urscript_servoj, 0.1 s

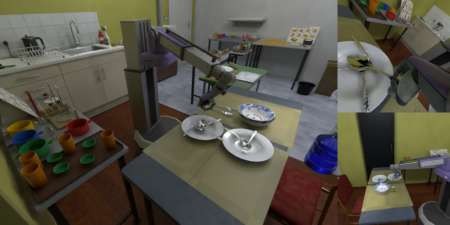R joints 29 77 232 -24 -102 143, 566 -380 72, 6 -7 -100, -98 -17 -5, 0, tips 17 37 104, 19 56 103, 7 33 72, -8 29 65, -17 31 58. Torso joints 693. Base. Camera 777 -1251 609, -40 75 -53, 89 46 -3
servoj([0.4988, 1.3498, 0.232, -0.4207, -1.7809, 2.5042])
rq_move(255)
set_thumb([0.017, 0.037, 0.104])
set_index([0.019, 0.056, 0.103])
set_middle([0.007, 0.033, 0.072])
set_ring([-0.008, 0.029, 0.065])
set_little([-0.017, 0.031, 0.058])
set_torso([0.693])
set_base([0.000, 0.000, 0.0000])

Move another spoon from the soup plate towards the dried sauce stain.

servoj([0.4985, 1.3490, 0.231, -0.4214, -1.7801, 2.5053])
rq_move(253)
set_thumb([0.018, 0.045, 0.099])
set_index([0.020, 0.049, 0.098])
set_middle([0.007, 0.033, 0.071])
set_ring([-0.008, 0.029, 0.064])
set_little([-0.016, 0.031, 0.058])
